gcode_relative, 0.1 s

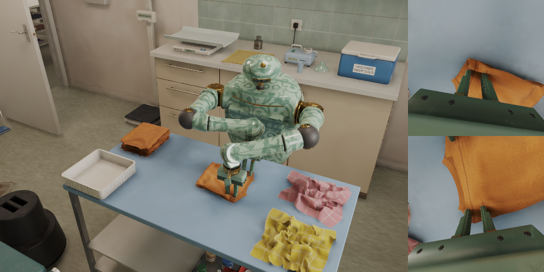R 412 60 24, 24 0 -97, 1 -100 0, 22. L 570 56 24, -6 0 -100, 2 -100 0, 24. Base. Camera 1617 509 1001, -75 -41 -52, -48 88 -2

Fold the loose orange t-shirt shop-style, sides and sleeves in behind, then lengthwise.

T1 G91 G1 X0.0 Y0.0 Z0.0 A0.0 B0.0 C0.0 S19.4
T2 G91 G1 X-0.2 Y-0.2 Z-0.6 A-0.2 B-0.1 C0.0 S19.8
